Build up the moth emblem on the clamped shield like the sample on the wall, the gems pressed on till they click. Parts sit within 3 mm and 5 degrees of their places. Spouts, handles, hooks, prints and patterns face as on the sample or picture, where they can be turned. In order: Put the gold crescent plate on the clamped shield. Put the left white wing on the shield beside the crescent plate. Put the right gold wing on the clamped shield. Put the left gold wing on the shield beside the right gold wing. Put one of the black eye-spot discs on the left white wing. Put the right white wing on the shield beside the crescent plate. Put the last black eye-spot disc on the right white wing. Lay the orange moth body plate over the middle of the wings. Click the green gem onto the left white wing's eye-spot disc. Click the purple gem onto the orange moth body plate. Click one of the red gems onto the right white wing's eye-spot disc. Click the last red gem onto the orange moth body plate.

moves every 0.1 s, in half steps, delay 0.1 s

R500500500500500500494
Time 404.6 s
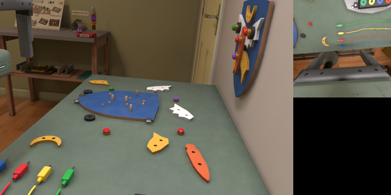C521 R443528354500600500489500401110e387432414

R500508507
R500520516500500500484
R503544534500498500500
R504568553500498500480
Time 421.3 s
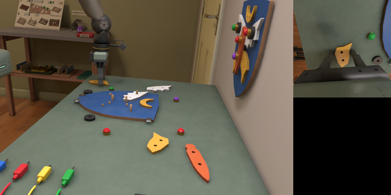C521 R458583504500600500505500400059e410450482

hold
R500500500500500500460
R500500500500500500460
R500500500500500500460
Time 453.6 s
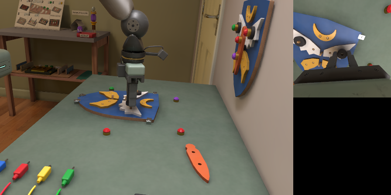C521 R492575433500600500524500403030e424457440

R500512500
R500512500
R500510500
hold
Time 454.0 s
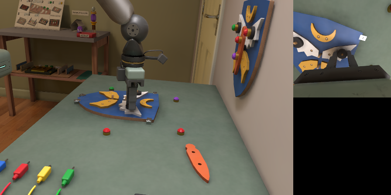C521 R492578433499600500524500403030e425458439

hold
R500500500
hold
R500500500500500500510
R500500500500500500508
hold
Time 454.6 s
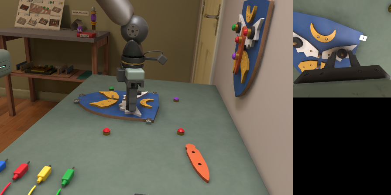C521 R492578433500600500524500403040e425459439

hold
R501498498
R501486498
R503472495500496500500
R511466481498484503500
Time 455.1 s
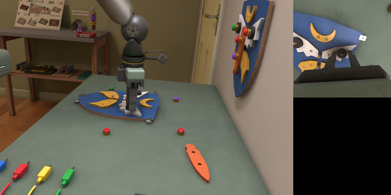C521 R492577432500600500524500403038e425458439

R525472461495470509500
R541484438491452516500
R556494419486438520503
R564498405482430519500
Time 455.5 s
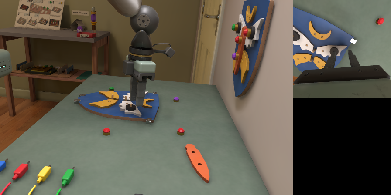C521 R497571424494600495545499411038e427462436

R567498400479426516500
R572498396476426514500
R574498397473424510500
R577498399474424506500
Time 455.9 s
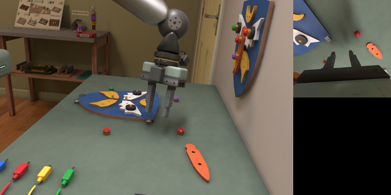C521 R512571402489596475585497448041e435481431

R576498401473428503500
R568510415475436499500
R556518435481448496500
R536524461489468496500
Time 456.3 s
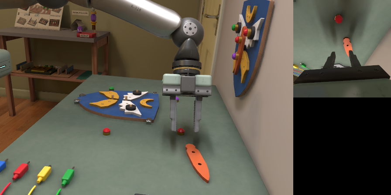C521 R527571382504589455600495499041e439498427

R519528483495486497500
R506518497497494498500
R503506499
hold
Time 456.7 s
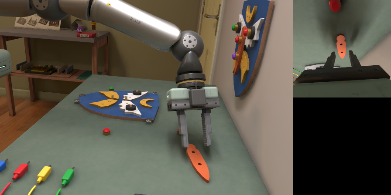C521 R532576376512587451599495515041e439504425

hold
R500508500
R500516500
R500524500
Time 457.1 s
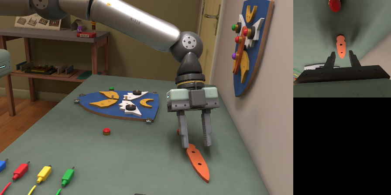C521 R532576376513586451599494515041e439504425

R500524500
R500518500
R500512500
hold
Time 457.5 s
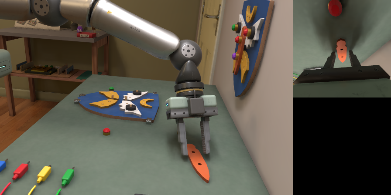C521 R532581376513586451599494515041e439508425

hold
R502500501501500498460
R502500501501500498460
R500500500500500500464
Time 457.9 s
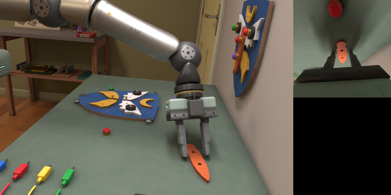C521 R532582376513586451599494515036e439508425

hold
hold
hold
R500484500500500500509
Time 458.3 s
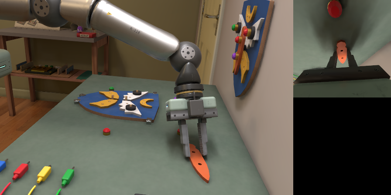C521 R532582376513586451599494515029e439508425

R498464503500502500500
R488444516500512500500
R475436534500526500500
R455450562500546500500
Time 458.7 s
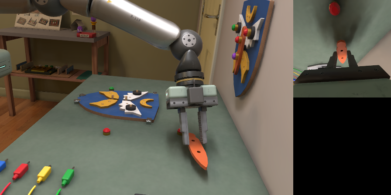C521 R530573379510586451599493509030e439501426

R437474584500562500500
R428490599499572502500
R423496605501576503500
R422500610502578501500
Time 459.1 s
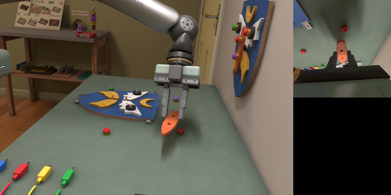C521 R517568398487586451593493463030e439491436

R422502610502578501500
R426502612501578503500
R426502612501578503500
R427500615500578500500
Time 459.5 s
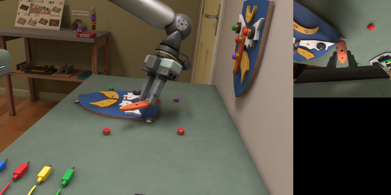C521 R501568421463587467557493418030e438486445

R430500612500576500500
R439504601502568501500
R451508585502558501500
R466512559502540501500
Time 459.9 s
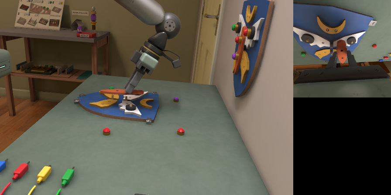C521 R487568444451587490508493401030e435477451

R481516533502522501500
R493512512502510501500
R498504503
R500502500
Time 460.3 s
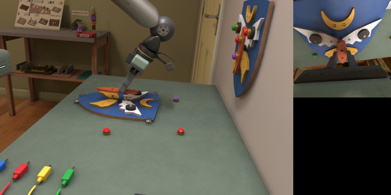C521 R483571451450586498492494400030e434475452

hold
R500500500500500500504
R500504500
R502508501
R502510501502500501500
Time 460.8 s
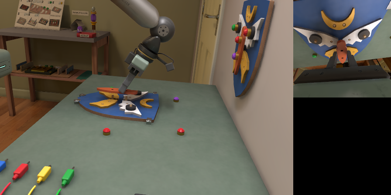C521 R483571451450586499492494400029e434475452

R500512500
R501514498
R500514500
R500514500
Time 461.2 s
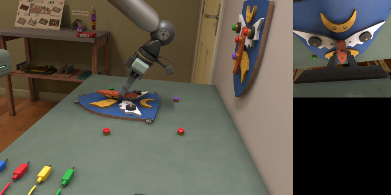C521 R483574451449586499492495400029e435477451

R500514500
R500512500
R500510500
hold
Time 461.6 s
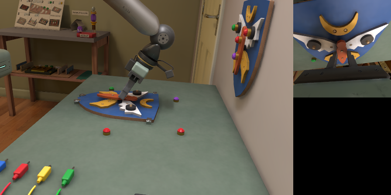C521 R483577451449586499492495400029e436479451

hold
hold
R500500500500500500510
R500500500500500500508
hold
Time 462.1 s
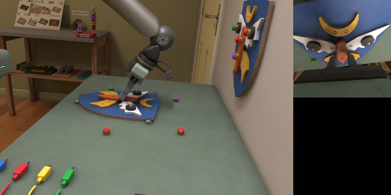C521 R483577451449586499492495400031e436479451

hold
R500494500
R500480500
R497470510500504496500
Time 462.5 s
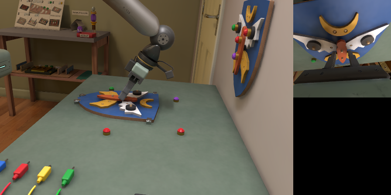C521 R483576451449586499492495400037e436479451

R489466526500512488500
R481474549499522478497
R474490573496534467500
R468502590494540459500e437410553
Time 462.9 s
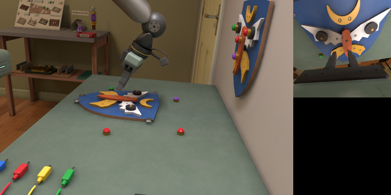C521 R480571458461592504479495402034e431467453

R464504595490544457500
R466506587488542461497
R471512571487536467500
R480520551489526475500
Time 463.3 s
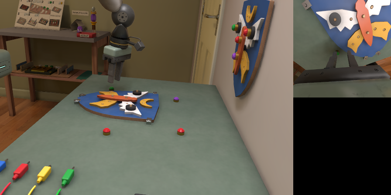C521 R473572478491600504449499414031e416450466

R488524528494514487500
R497520510498506496500
hold
hold
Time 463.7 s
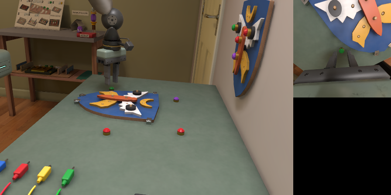C521 R470576483500600500440500420031e412449475

R500500500
hold
R500506500
R502514501
R502522501
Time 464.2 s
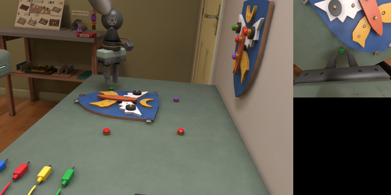C521 R470577483500600500441500420031e412449476

R501526503
R501524503
R500518500
R500512500
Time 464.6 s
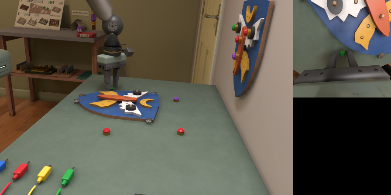C521 R471582484500600500441500420031e415452476

hold
hold
R500498500500498500468
hold
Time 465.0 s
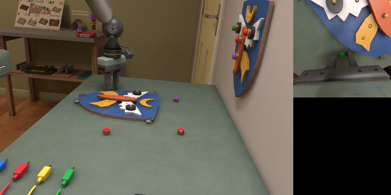C521 R471583484500600500441500420031e415453476

R500500500
hold
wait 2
R500486500500500500509
R503466499
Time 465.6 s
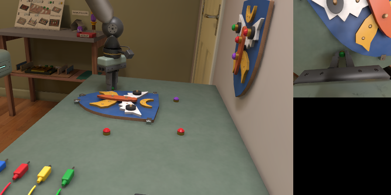C521 R471583484500600500441500419018e415453476

R512440491500498500500
R528424479500494500500
R555436460500490500500
R578462446500486500500
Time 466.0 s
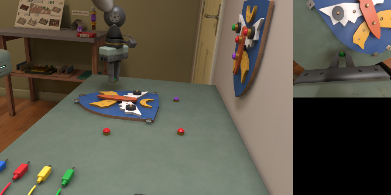C521 R474571482500600500443500418018e411447474

R589486438500484500500
R581500443500484500500
R557514461500488500500
R531520479
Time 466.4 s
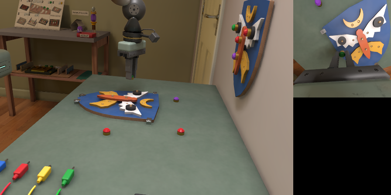C521 R491566469500600500453500412018e419453466

R512512491
hold
hold
R499500502500498500500
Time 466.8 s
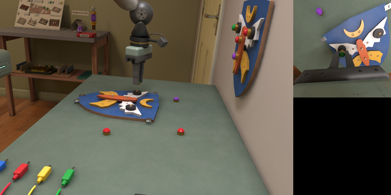C521 R496569466500600500455500411018e422457464

hold
R500500500
R500502500500500500507
R500510500
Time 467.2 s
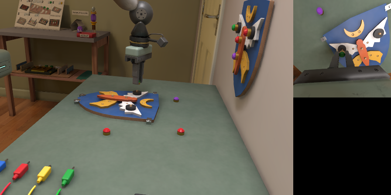C521 R496569466500600500456500410018e422457464

R500518500
R500524500
R500524500
R500518500
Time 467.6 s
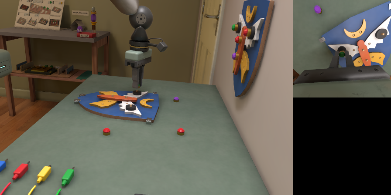C521 R496573467500600500456500410018e424459464

R500514500
R500510500
R500508500
hold
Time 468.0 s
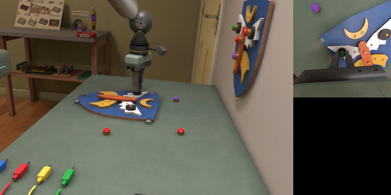C521 R496576466500600500456500410018e425461464

hold
hold
R500510500500500500490
R500518500
R500526500
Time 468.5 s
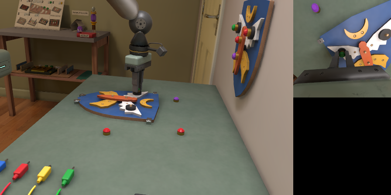C521 R496576466500600500456500410018e425461464

R500532500
R500532500
hold
R500520500
R500508500
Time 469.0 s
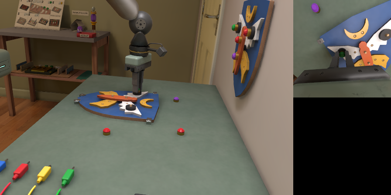C521 R496577466500600500456500410018e425461464

R500502500
R500496500
hold
hold
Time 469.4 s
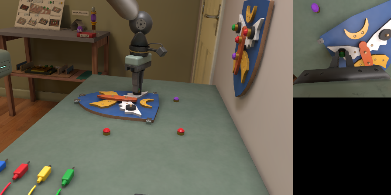C521 R496577466500600500456500410018e425461464

R500496500498500499510
R500496500498500499509
hold
hold
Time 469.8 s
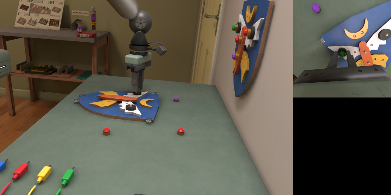C521 R496576467500600499456500410027e425461464

R500492500
R500476500
R519470499500496500500
R555478497501492498500
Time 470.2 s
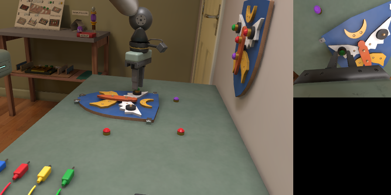C521 R496572467500600499456500410027e424459464

R590490497499488497503
R610496497499484497500
R610504497499484497500
R593512496499488497500
